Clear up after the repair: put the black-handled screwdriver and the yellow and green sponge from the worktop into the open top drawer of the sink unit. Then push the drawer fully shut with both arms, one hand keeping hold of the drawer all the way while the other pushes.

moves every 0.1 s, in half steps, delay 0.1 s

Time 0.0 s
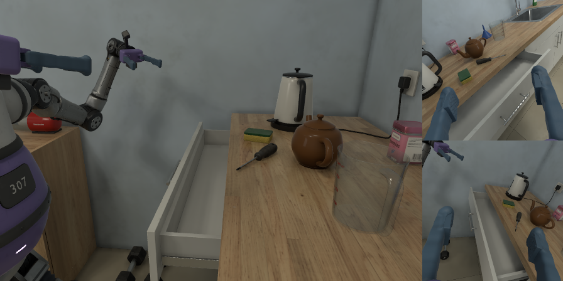C519 R439511375540518590591498459100e405575295 L442523524570524433430503429100e368580548

hold
L512510497498496502500
L534528494493492509500
L555548490487488513500
L573562487485482517500
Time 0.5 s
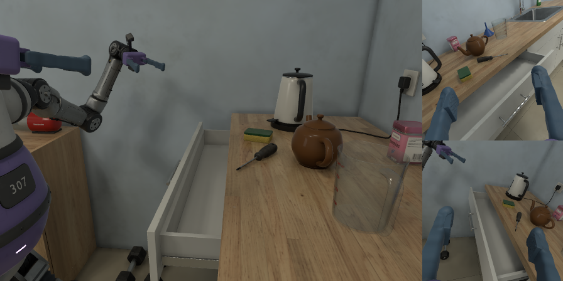C519 R439511375540518590591498459100e405575295 L447527524571525435433497426100e368581547

L583568486483478519500
L585570484481478519500
L585570482481476519500
L585568482482474521500
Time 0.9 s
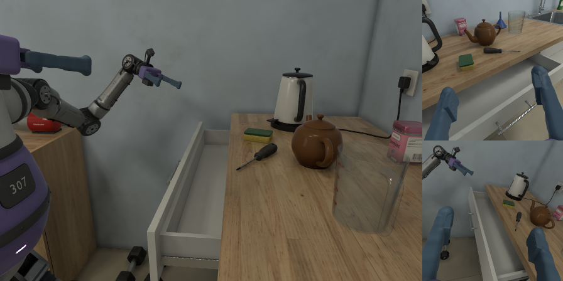C519 R439511375540518590591498459100e405575295 L465542520577527442447478418100e367584546

L587564478484474521500
L588560471484474521500
L588556465486472523500
L585552460488472523500e553460508
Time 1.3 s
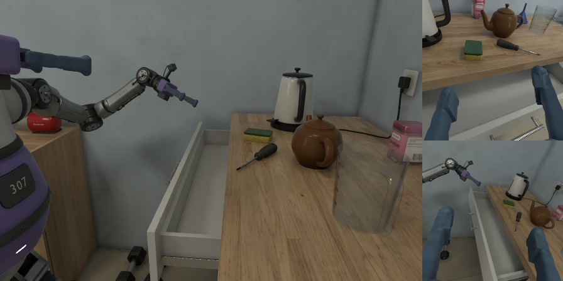C519 R439511375540518590591498459100e405575295 L484556514582534454468460414100e370580548

L583544456492470523500e574476493
L583538450494470525500e592496471
L578530446496470524500e606512448
L576520438498470524500
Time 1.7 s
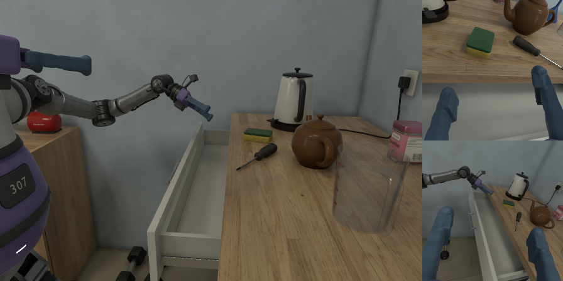C519 R439511375540518590591498459100e405575295 L502565504582547469495451413100e386575546

L573512430500470524500
L569504425502470526500
L564496421506472526500
L560490417508472525500
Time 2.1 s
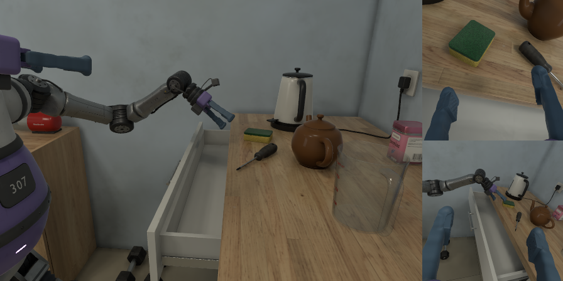C519 R439511375540518590591498459100e405575295 L518568489577563486523453415100e411576529

L554482414510472525500
L552476410512474525500
L546470410514476525500e574400384
L538468413514478525500e556382388
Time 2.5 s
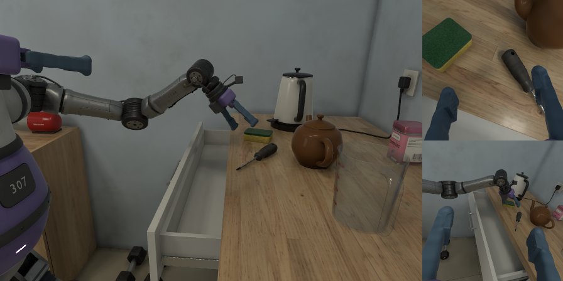C519 R439511375540518590591498459100e405575295 L531564467561578508550469419100e436558499

L531466426514482521500e538382387
Re500500502 L524470440509486515500e518404390
L515476461507490510500
hold
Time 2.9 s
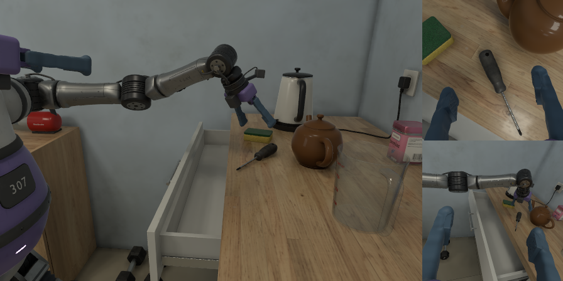C519 R439511375540518590591499459100e405575295 L536559455550584519561481423100e441541480

L502496496
hold
hold
hold
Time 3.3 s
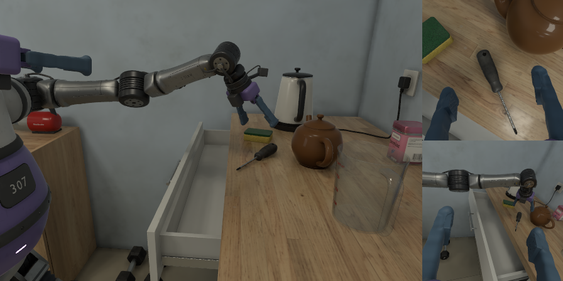C519 R439511375540518590591498459100e405575296 L537558454549584521562483423100e441537475

L506520504500500500466
L513544507
L519568509
L523578510
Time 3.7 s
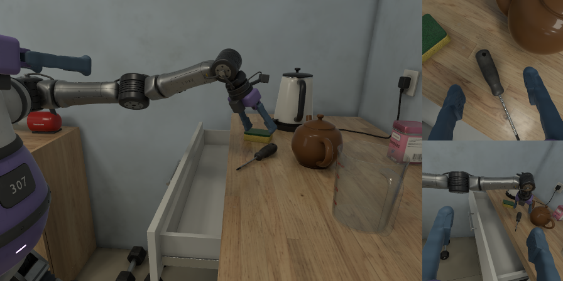C519 R439511375540518590591498459100e405575296 L539564455549584521562483423068e441539475

L521570509e499518492
L517556507
L513542507
L508534503
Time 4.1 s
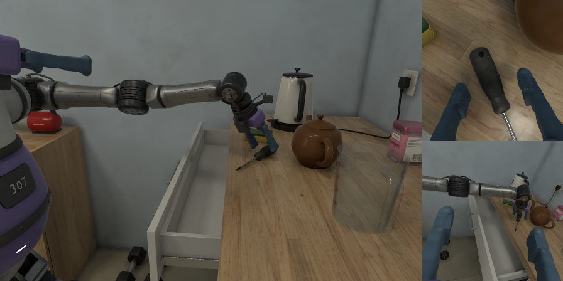C519 R439511375540518590591498459100e405575296 L543580457549584521562483423066e441544472

L504520502
hold
hold
L502502502498500500460
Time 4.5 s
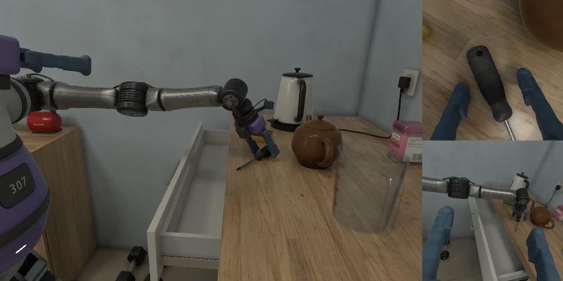C519 R439511375540518590591498459100e405575296 L544582457549584521562483423066e441545471

L502502502498500500460
L502502502500500500460
L500502500500500500460
L500498498500500498466
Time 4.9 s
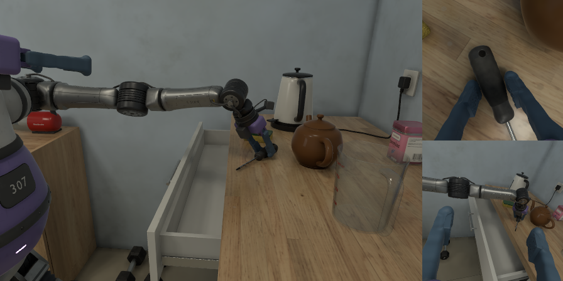C519 R439511375540518590591498459100e405575296 L544582457549585521562483423033e441544471

hold
L500496502500500500500
L500484500
L498468498
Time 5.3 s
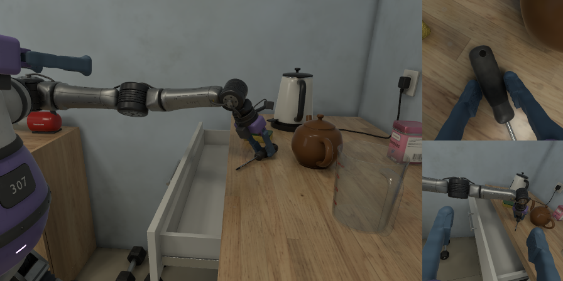C519 R439511375540518590591499459100e405575296 L544582457550584521562483423032e441545472

L490454501
L482450503
L480458501
L482472501
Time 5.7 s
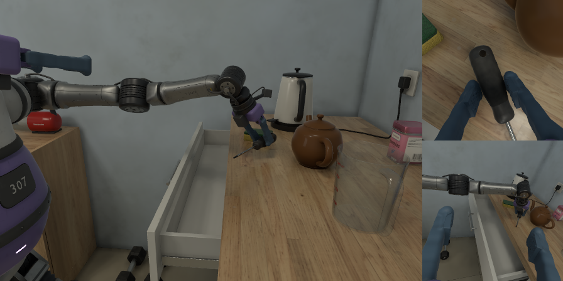C519 R439511375540518590591498459100e405575296 L541572458550584521561482423032e441542475

L490486501
hold
L500500500
hold
L496500504500498500500
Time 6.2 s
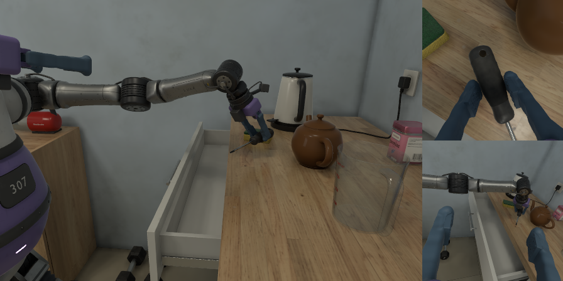C519 R439511375540518590591499459100e405575296 L539570458550584520562482423032e441542478

L481502519500490502500
L465504539500482504500
L446508560502472504500
L433510575502466506500
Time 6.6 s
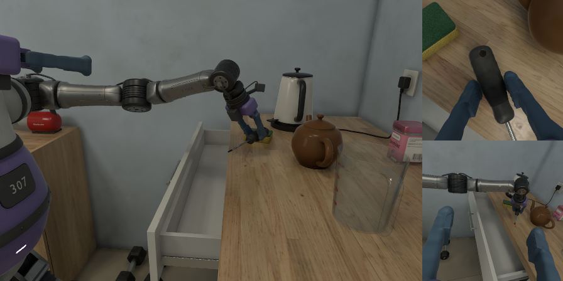C519 R439511375540518590591498459100e405575296 L534570463546585525569484429032e440546488

L428510580502462506500e484506579
L426510580503462508500e478492580
L426518580503462508500e476488576
L427528578501462508500e471500570
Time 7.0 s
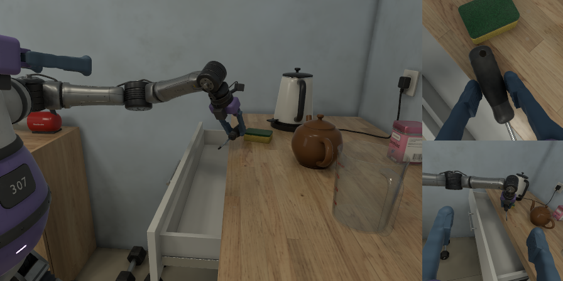C519 R439511375540518590591499459100e405575296 L520572478536585537584487448032e437547502

L435550571501466508500e472518558
L446572558502470506500e472520550
L463592539502480504500e479524536
L479604520500490502500e485534519
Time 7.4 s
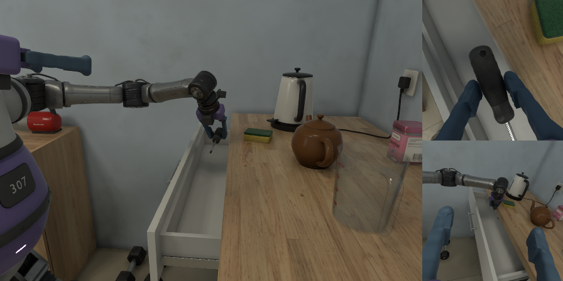C519 R439511375540518590591498459100e405575296 L505585494521586546596491472032e429551517

L493610509
L498606502
L500588500
L500570500
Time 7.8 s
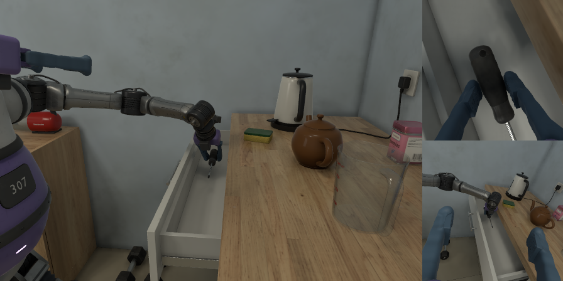C519 R439511375540518590591498459100e405575296 L503606496519586547596492475032e428558517

L500552498
L500538498500500500519
L500520500
hold
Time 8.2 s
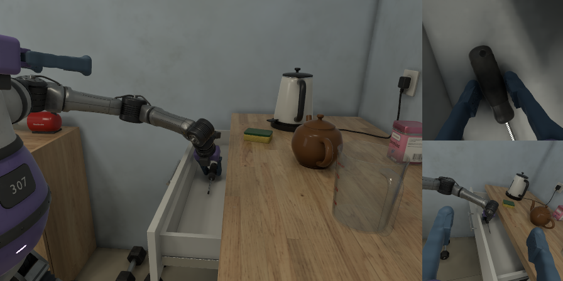C519 R439511375540518590591498459100e405575296 L503619496519586547596492475032e427563516

hold
hold
hold
hold
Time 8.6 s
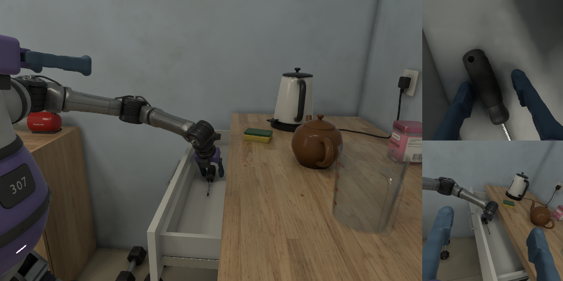C519 R439511375540518590591498459100e405575296 L503619496519586547596492475051e427563516

hold
L500474500
L500442500
L500414498
L500398498
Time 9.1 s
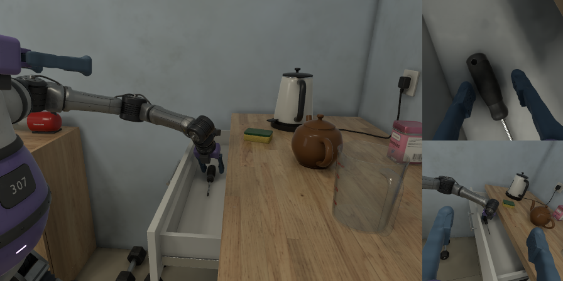C519 R439511375540518590591499459100e405575296 L503613496519586547596492475051e427561517

L504390500500502500500
L506392502500506500500
L514404505502518502500
L524420504504532502540
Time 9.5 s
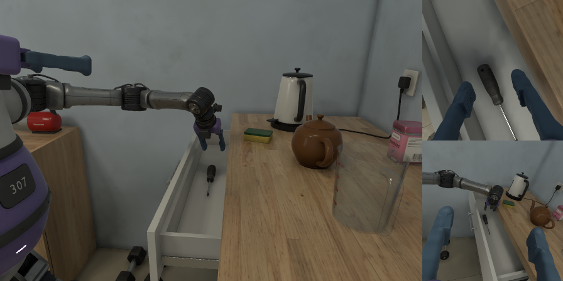C519 R439511375540518590591498459100e405575296 L504590496521586546596492472051e428552518

L528442504504538502540
L526458504504538502540
L527468506504538502524
L526472504504538502500
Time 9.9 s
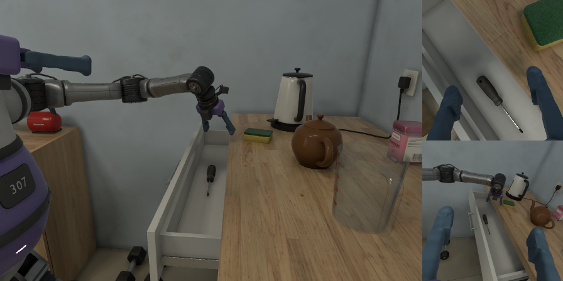C519 R439511375540518590591498459100e405575296 L509576497531585542585494448094e428545519

L526476504504536502500
L526480504504536500500
L526482504504538500500
L524484502504538502500
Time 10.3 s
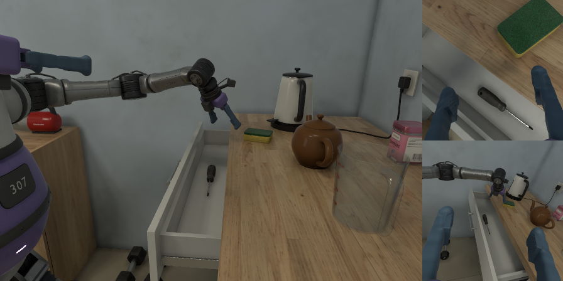C519 R439511375540518590591499459100e405575296 L515571498541585534568497426099e427542521

L524486502502538502500
L524486504502538500500
L524486504504538500500
L524486502504538502500
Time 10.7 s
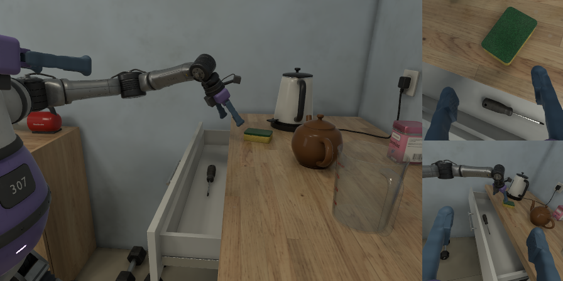C519 R439511375540518590591498459100e405575296 L521567499548584523543500410099e426541523

L524486500504538502500
L524486502504538502500
L522486504504538502500
L522486504504538500500
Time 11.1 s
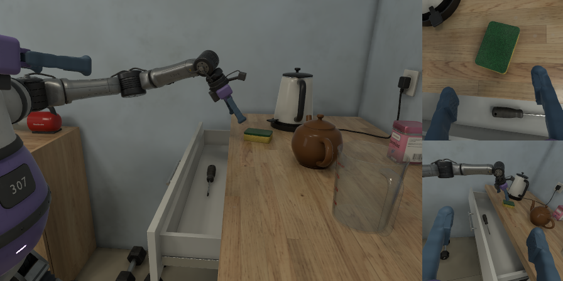C519 R439511375540518590591498459100e405575296 L527564500552585510512504401099e426540522

L524486502504538500500
L524486502504538502500
L526484502504538502500
L524484504504536500500
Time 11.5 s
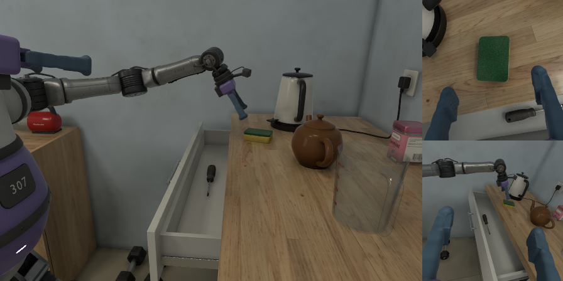C519 R439511375540518590591498459100e405575296 L532561500552585497483507402099e429537518

L518488503502528500500
L514492503502520500500
L508496501502512500500
hold
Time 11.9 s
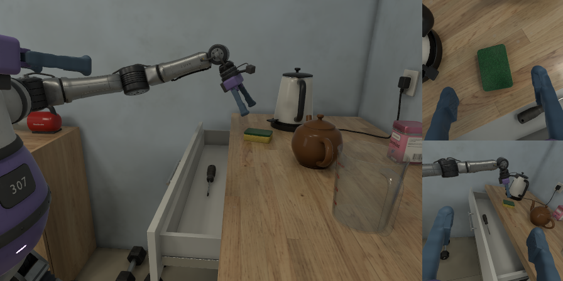C519 R439511375540518590591498459100e405575296 L536558501551585488465508407099e431535513

hold
L506520500500500500496
L512544497
L520568497
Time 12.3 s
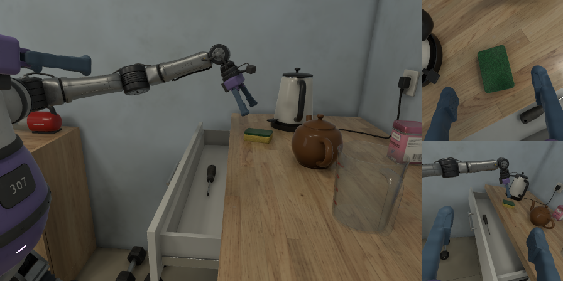C519 R439511375540518590591498459100e405575296 L536560501551585488464508407099e432536513

L522578496
L520570495
L516556497
L512542497
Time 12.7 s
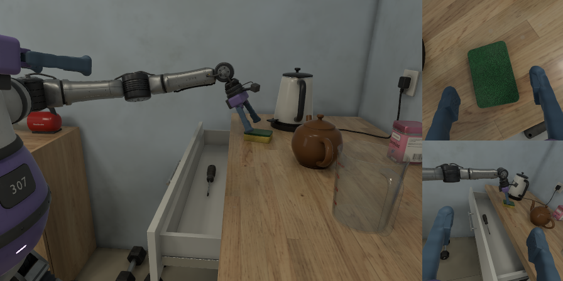C519 R439511375540518590591499459100e405575296 L541576500551585488464508407095e434543508

L510534499
L506520498
hold
hold
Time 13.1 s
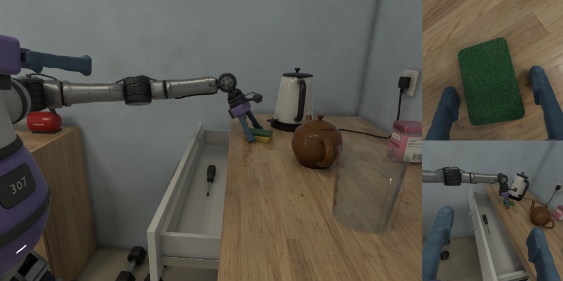C519 R439511375540518590591498459100e405575296 L543583499551585488464508407095e435544506

L500498502500500500460
L500500502500500500460
L500500500500500500460
L500500500500500500464
